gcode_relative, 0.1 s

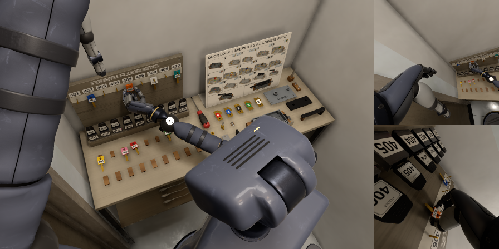R 708 -193 219, 88 -43 21, 43 90 3, 13, tips 14 28 124, 15 67 126, 7 45 64, -10 42 57, -22 41 52. L 412 49 762, 0 0 -100, -100 0 0, 96, tips 15 12 123, 21 -106 124, 4 -106 125, -13 -107 122, -28 -104 102. Base. Camera 53 176 1061, 37 -40 -84, -73 -69 1

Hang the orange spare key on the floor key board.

T1 G91 G1 X0.0 Y0.0 Z0.0 A-0.4 B0.4 C0.2 S0.0
